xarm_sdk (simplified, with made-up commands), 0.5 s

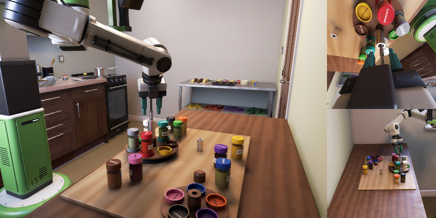R 655 24 186, -20 31 -93, -83 -55 0, 42. Base. Camera 1017 -684 386, -39 89 -24, 92 40 -1
arm.set_servo_cartesian([655.4, 24.0, 186.3, -179.8, 21.4, -56.5])
arm.set_gripper_position(381)
base.move(0.0, 0.0, 0.0)

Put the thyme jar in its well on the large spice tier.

arm.set_servo_cartesian([642.2, 114.9, 211.4, -180.1, 11.7, -70.0])
arm.set_gripper_position(493)
